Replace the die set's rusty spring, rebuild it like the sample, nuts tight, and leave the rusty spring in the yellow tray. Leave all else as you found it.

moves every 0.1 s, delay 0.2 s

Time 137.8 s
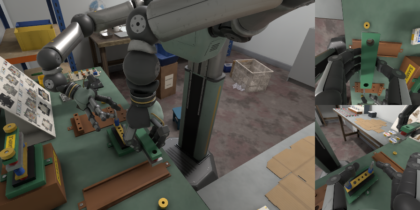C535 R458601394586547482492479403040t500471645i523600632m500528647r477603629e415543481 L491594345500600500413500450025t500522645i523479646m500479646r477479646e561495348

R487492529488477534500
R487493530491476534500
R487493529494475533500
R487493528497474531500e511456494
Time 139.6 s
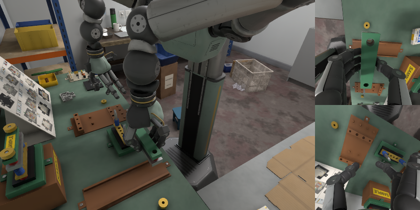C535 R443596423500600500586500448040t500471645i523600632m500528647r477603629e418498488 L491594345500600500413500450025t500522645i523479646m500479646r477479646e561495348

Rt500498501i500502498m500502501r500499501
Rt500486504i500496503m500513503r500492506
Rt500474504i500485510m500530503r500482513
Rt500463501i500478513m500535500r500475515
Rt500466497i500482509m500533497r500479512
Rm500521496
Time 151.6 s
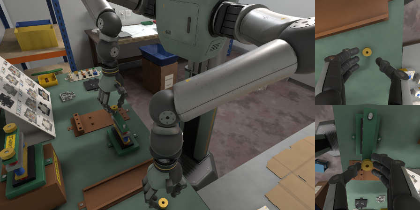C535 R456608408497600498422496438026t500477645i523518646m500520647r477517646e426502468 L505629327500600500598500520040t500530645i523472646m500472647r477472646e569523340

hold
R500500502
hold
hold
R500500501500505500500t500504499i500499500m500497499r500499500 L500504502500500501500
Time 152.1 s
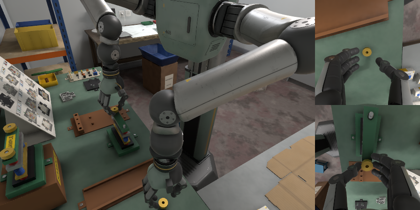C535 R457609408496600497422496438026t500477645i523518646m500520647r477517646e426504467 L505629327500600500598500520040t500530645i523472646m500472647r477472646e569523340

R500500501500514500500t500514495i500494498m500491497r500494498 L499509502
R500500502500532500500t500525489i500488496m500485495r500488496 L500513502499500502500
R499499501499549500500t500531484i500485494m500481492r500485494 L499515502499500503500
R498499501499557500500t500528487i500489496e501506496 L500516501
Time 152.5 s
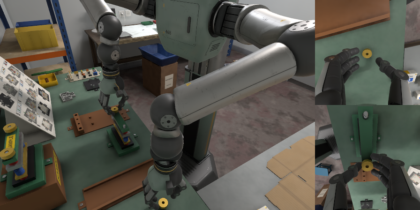C535 R457610408496600498413496451023t500479644i523515645m500519647r477514645e426504467 L504632327499600500598501520040t500530645i523472646m500472647r477472646e569524340

R497499501499560500500t500524489m500479492r500494498e504499495 L499514501t500498500i500501500m500502500r500501500
R496499502500560501500t500519492i500500501m500480494r500500501 L499511502t500495500i500505500m500505500r500505500
R496499503500560500500t500515494i500504502m500482495r500504502e502501497 L499507502t500495500
R497499503500560500500t500512496i500505503m500484496r500505503e500502499 L500503502t500495500m500505500r500505500
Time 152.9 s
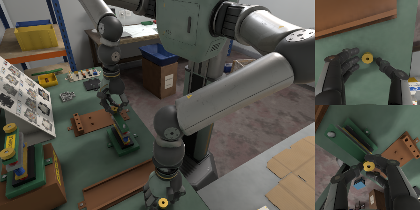C535 R457610407496600501406496533021t500483643i523502641m500522647r477501641e426507465 L504639327497600500598503520038t500529645i523472646m500473647r477473646e569528340

R498499504500560500500t500510497i500506502m500486496r500506502e500500500 Lt500495500i500504500m500504500r500504500
R498499504500560500500t500508497i500505502m500487496r500505502e498502502 Lt500495499i500502500r500502500
R499499504500559500500t500506498i500505502m500489497r500505502e498502502 L500500501t500485495i500508498m500507498r500507498
R500500504500559500500t500506498m500490497e497503503 Lt500479492i500510497m500510497r500510497
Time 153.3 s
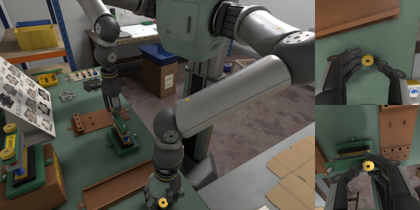C535 R456610407499600504468496595022t500481645i523508644m500521647r477507643e426507465 L504641327497600500598503520028t500524645i523477646m500478647r477478646e568528340

R501500503500559500500t500506498i500503501m500489497e494509504 Lt500483494m500510497
R501499503500559500500t500507498i500501500e495506504 Lt500488496i500505499r500505499
R501500503500560500500e496503504 Lt500495499i500500501m500511498r500500501
R501500502500559500500t500509497 Lt500499501i500497502m500510498r500497502
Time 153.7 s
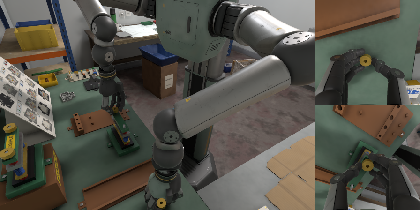C535 R456610408503600504553496585023t500479645i523512645m500520647r477510645e425509467 L504641327497600499598503520022t500516643i523486644m500476647r477487644e568529340

R502500502500559500500t500510497i500499500 Lt500501501i500496502m500509498r500496502
R502500502499559500500e497503504 Lt500501500i500496501m500507498r500496501
R501500501499559500500 Lt500501500i500497501r500496501
R502499501500558500500e497508502 Lt500501500i500497501m500505499
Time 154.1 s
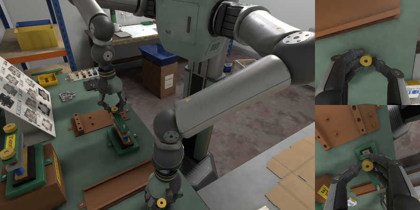C535 R456610408504600501599496511023t500479645i523512645m500519647r477511645e422513469 L504641327497600499598504520024t500518644i523484646m500477647r477485646e568529340

R502500501500556500500t500508498i500501500e499504500 Lt500501500
R501500500500556500500e501499499 Li500498500m500504499r500498500
R501499500499557500500t500507498m500490497r500501500
R501500500499556500500i500501500m500491497e502498498
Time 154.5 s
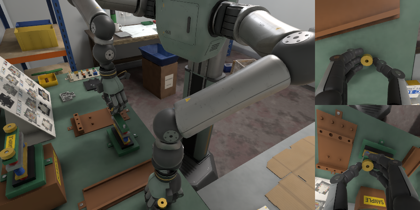C535 R457610408503600497573496432023t500479645i523511645m500520647r477511645e421513471 L504641327497600499598503520025t500521644i523481647m500478647r477482646e568529340

R500500500499556500500
R500499500500557500500e503500495 Lm500504499
R500500500500558500500e504495495 Lt500498500i500501500m500505499r500501500
R500500500499545500500t500503499m500496499 Lt500497500m500506499r500502500
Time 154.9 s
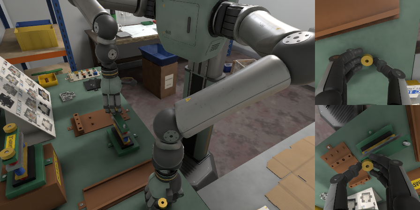C535 R457610408500600496496496400023t500479645i523512645m500519647r477511645e421513470 L504641327497600500598503520025t500521644i523480646m500478647r477480646e568529340

R500500500499526500500t500499500m500500501
R499500501500508500500m500501500r500501500 Lt500498500m500504499r500501500
R499500501500494500500t500499500i500501500 Lt500499500
R499499501500475500500t500499500i500502500m500501499r500502500 Li500499500m500503499r500499500
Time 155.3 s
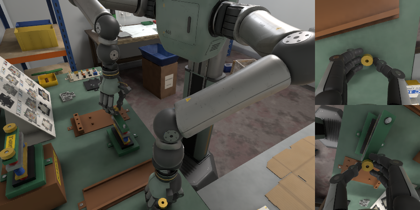C535 R457610408498600497444496417025t500478645i523513645m500520648r477511645e422513469 L504641327497600500598503520024t500521645i523481646m500479647r477482646e568529340

R500499501500455500500t500498500i500503500m500502500r500503500e502490501
R500499501500444500500t500495500i500508501m500505500r500508501 Lt500499500
R499499502500442500500t500494499i500510501m500505500r500511501 Lt500500499r500499500
R499499502500440500500t500495499i500509501r500510501e504488500 Lm500503499
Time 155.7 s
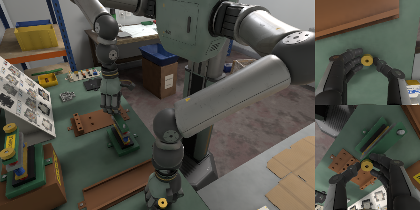C535 R457610408500600496489496401029t500475646i523515645m500522647r477514645e422511469 L504641327497600500598503520025t500521645i523480646m500479647r477481646e568529340

R500500502500440500500t500499500
R500499501500441500500t500502500m500500499e507487497 Lt500499500m500503499
R500499501500441500500i500502500 Lt500496500i500501500m500505499r500502500
R500499502500442500500r500501500 Lt500493498i500503499m500506498r500503499
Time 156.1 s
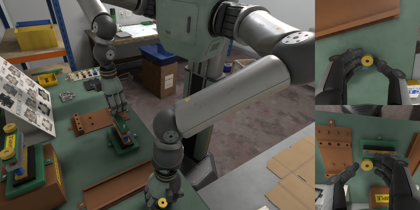C535 R456610408503600497571496429038t500471645i523524646m500526647r477524646e424506470 L504641327497600500598503520025t500522644i523480646m500479647r477481646e568529340

R500499502501441500500e512486492 Lt500492498m500507498r500504499
R500499501500441500500 Lt500494499m500506499r500502500
R500499500500441500500e515485490 Lt500497500i500500501m500505499r500499500
R500500501500441500500 Lt500499500i500499501m500504499
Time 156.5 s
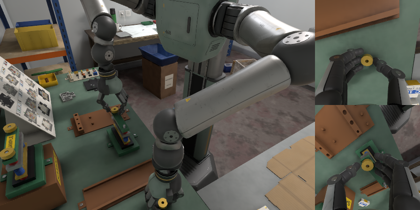C535 R457610408504600501599496510035t500473645i523525646m500525646r477525646e428499468 L504641327497600500598503520023t500520644i523482646m500479647r477484646e568529340

R501499501500441500500 Li500498501
R501499501500441500500e518485491 Lt500500499m500504499r500498501
R500499501500441500500 Lt500501500
R500499501500441500500 Li500499500m500503499
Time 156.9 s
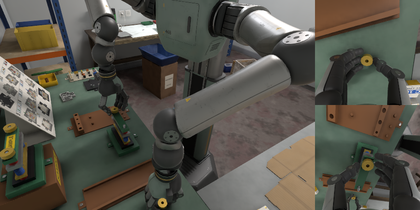C535 R457610408502600504554496584035t500473645i523525646m500525646r477525646e434493464 L504641327497600499598503520024t500520645i523482646m500478647r477482646e568529340

R501499502500441500500e510494494
R501499502500442500500e501501498 Li500499500
R500499502500441500500e501501498
R500500502500441500500e502500499
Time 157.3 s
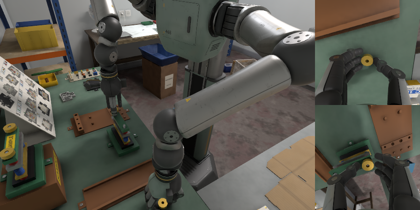C535 R457610408499600504468496595035t500473645i523526646m500525646r477525646e441487461 L504641327497600500598503520025t500521644i523481646m500479647r477481647e568529340

R500499501500440500500
R501499501500440500500 Lt500499500m500503499
R500499501500441500500
R500499502500442500500
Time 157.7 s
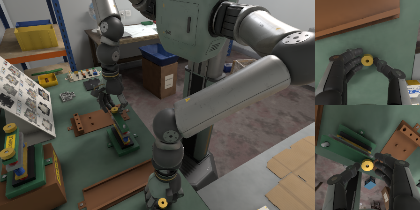C535 R457610408496600501406496534035t500473645i523526646m500525646r477525646e442486461 L504641327497600499598503520025t500522645i523480647m500479647r477481647e568529340

R500499502500442500500t500501500
R500499501500455500500t500504500i500497500m500496500r500496500
R500499501500473500500t500505500i500496500
R500500502500488500500t500505500i500496500m500496500r500496500
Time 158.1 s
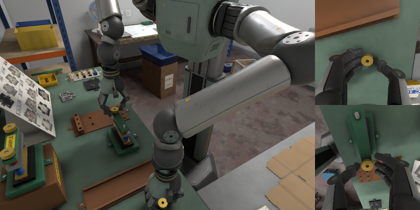C535 R457610408496600498413496451035t500473645i523525646m500525646r477525646e447481461 L504641327497600500598503520025t500522645i523480647m500479647r477481647e568529340

Rt500501500i500496500m500496500r500496500
Rt500499500i500496500m500496500r500496500
Ri500496500m500501500r500496500
R500499501t500505499i500499500m500499500r500499500
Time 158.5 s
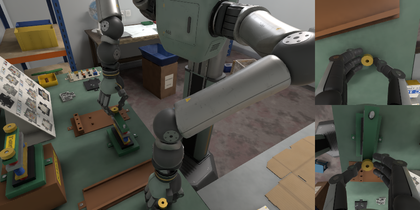C535 R457610408497600498422496437028t500476645i523521646m500521647r477520646e449480461 L504641327497600500598503520025t500522645i523480647m500479647r477481647e568529340

R500499501500504500500t500520493i500493498m500492498r500493498 L500495501
R500499501500510500500t500529487i500488495m500485495r500488495 L500489501
R500500501499526500500t500530485i500487495m500483494r500487495e482515502 L500477501
R499499500499545501500t500529485i500490496m500480493r500490496e464530506 L500465502m500502500
R497499500500557500500t500529485i500493498m500476491r500493497e466534505 L498454504
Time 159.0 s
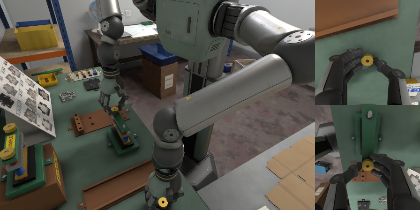C535 R457610408497600498418496443024t500480644i523514644m500522647r477513645e448480461 L504639327497600500598503520025t500522645i523480647m500479647r477481647e569528340

R496499500500560500500t500527486m500473490 L495448507t500499500
R496498501500560501500t500524488i500499500m500475491r500499500 L491447516500499500500
R496499502500560501500t500521491i500502502m500480494r500503502 L486452526500498500500e492475504
R496499503499561500500t500518492i500504502m500482495r500505503 L481462534499498499500e482472505
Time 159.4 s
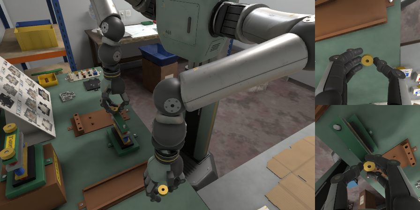C535 R458610408496600501401496516023t500483643i523503641m500524647r477503641e437491463 L503620328496600499598504520026t500522645i523480647m500479647r477481647e573520341

R497499504499560500500t500516494i500505502m500483495 L478473538500498499500e477479505
R498499505500560500500t500514495i500505502m500484496r500504502 L480483536500498499500r500499500e479487504
R499499504500560500500t500512496i500504502m500483495 L484489529500498500500e481491504
R500500504500560500500t500511496i500504502r500502501 L489493521e485490504
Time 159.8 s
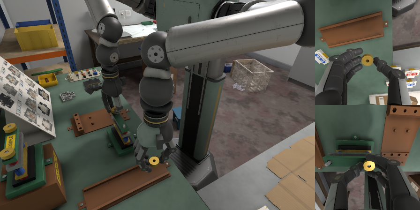C535 R457610407498600503451496587024t500482644i523506642m500524647r477507643e432498463 L496604342496600499597504523026t500522645i523480647m500479647r477481647e568509343

R501500504500560500500t500510497m500487497r500503501e491513504 L494495514e489491504
R501500504500560500500t500509497i500503501m500488497e492511505 L497496507e493495502
R502500503500559500500t500509497r500503501e491514506 L499498503e495498501
R502500503500560500500t500509497 Le498500500
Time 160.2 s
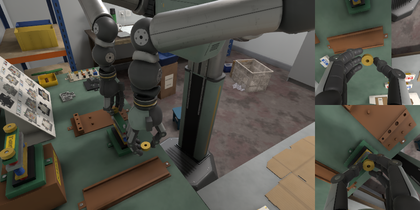C535 R456610407501600504537496593024t500481645i523510645m500523647r477509644e427504466 L490601351497600499597503525026t500522645i523480647m500479647r477480647e562505344

R502500503500560500500t500509497i500502500
R502500502499559500500i500501500
R502500501499560500500e493511506
R502500501499559500500t500511496i500499500m500487496e498501503
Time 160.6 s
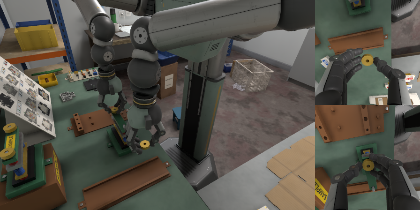C535 R456610408504600502595496530025t500480645i523512645m500522647r477512645e423510469 L490601351497600499597504525026t500522645i523480647m500479647r477480647e562504345

R502500501499558500500r500499500 L501499501
R502500500499558500500e497510501
R502500500499557499500e500500500
R501500500499557499500
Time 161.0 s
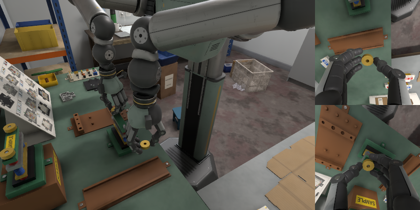C535 R456610408503600498584496445024t500480645i523512645m500522647r477512645e421513471 L490601351497600499597504525026t500522645i523480647m500479647r477480647e562504345

R501500499500558500500e502502496
R500500499500558500500e503500495
R500500499499559500500e505494495
R500500500499550501500t500506498m500493498
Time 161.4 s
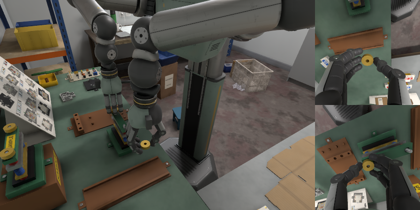C535 R457610408501600496514496401024t500480645i523512645m500522647r477511645e421514471 L490601351497600499597504525026t500522645i523480647m500479647r477480647e562504345

R499499500499533501500t500501500m500499500
R499500500499514500500t500499500i500501500m500501500r500501500
R499500501500499500500
R499500501500482500500t500500499i500502500m500501500r500502500e501495500
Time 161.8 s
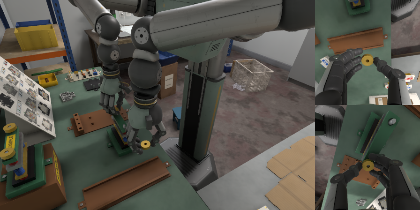C535 R457610408497600497447496415026t500479645i523512645m500522647r477511645e422513469 L490601351496600499597504525026t500522645i523480647m500479647r477480647e562504345

R499500501500461500500i500502500m500502500r500502500
R500499501500447500500t500496499i500505500m500505500r500505500
R500499501500441500500t500494500i500510501m500505500r500511501e502488502
R500498501500440499500t500493500i500510501m500503499r500511501
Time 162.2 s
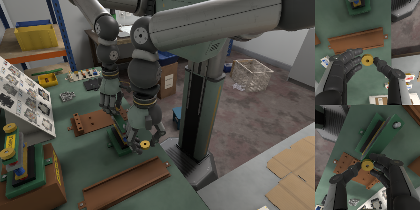C535 R456610408499600496472496404029t500477645i523514645m500523647r477513645e422512469 L490601351496600499597504525026t500522645i523480647m500479647r477480647e562504345

R500498501500441500500t500497500m500500499
R500499502500441500500t500499500i500504501m500498500e507487497
R500499501500441500500t500501500r500502501
R500499501500440500500
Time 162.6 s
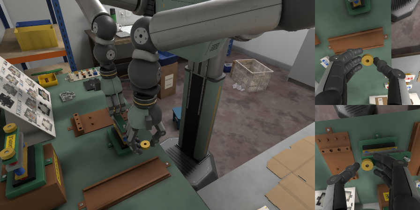C535 R456610408502600496556496418038t500471645i523523646m500527646r477523646e423507470 L490601351497600499597504525026t500522645i523480647m500479647r477480647e562504345

R501499501500440500500i500501500e511486492
R500499501500441500500t500501500
R500499501501442500500
R500500501501441500500e516486490
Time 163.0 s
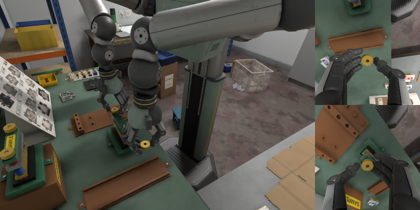C535 R457610408504600499600496493036t500472645i523525647m500526647r477525647e427500468 L490601351497600499597504525026t500522645i523480647m500479647r477480647e562504345

R500499501500441500500
R500499501500441500500
R501499502500441500500e518485491
R500499501500441500500
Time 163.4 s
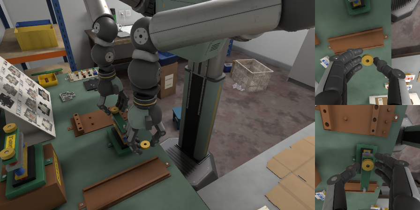C535 R456610408503600503568495573035t500473645i523525646m500526647r477525647e433494464 L490601351497600499597503525026t500522645i523480647m500479647r477480647e562504345

R500499502500441500500e511492495
R501499502500441500500e504498497
R500499502500441500500e502499498
R500499501500441500500e503498499
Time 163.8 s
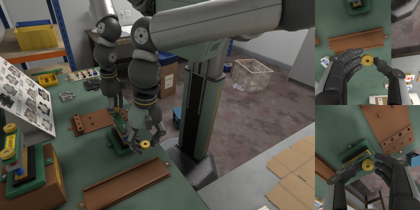C535 R457610408499600505486495599035t500473645i523525646m500526647r477525647e440488461 L490601351496600499597504525026t500522645i523480647m500479647r477480647e562504345

R501500501500441500500e503498499
R501499502500441500500
R500499502500442500500
R500499502500441500500
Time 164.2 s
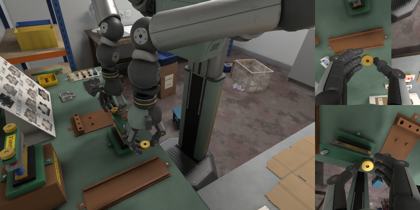C535 R457610408496600502414496550035t500473645i523525646m500526647r477525647e442487461 L490601351497600499597503525026t500522645i523480647m500479647r477480647e562504345

R500499501500441500500
R500499501500450500500t500503500i500497500m500496500r500496500
R500499502500468500500t500505500i500495500m500494500r500495500
R500499502500485500500r500495500
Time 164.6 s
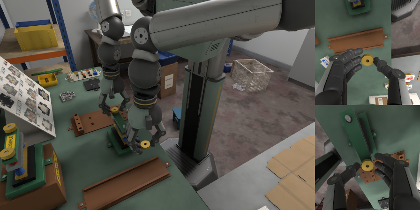C535 R457610408496600498407496465035t500473645i523525646m500526647r477525647e446482461 L490601351496600499597504525026t500522645i523480647m500479647r477480647e562504345

R500499501500495500500t500505500i500495500m500494500r500494500
Rt500505500i500495500
R500499502500500500500t500505499i500498500m500496499r500497499
Rt500520492i500491497m500489496r500491497
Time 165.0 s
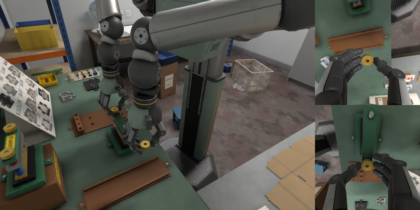C535 R457610408497600497422496438026t500476645i523521646m500520647r477520647e448480461 L490601351497600499597504525026t500522645i523480647m500479647r477480647e562504345

R500500501500503500500t500531483i500486494m500482492r500485493
R499500501500508500500t500529485r500487495
R498499500500520500500t500526488i500492497m500479493e490509501
R498499499499540500500t500521491i500498500m500478493r500498500e474522505
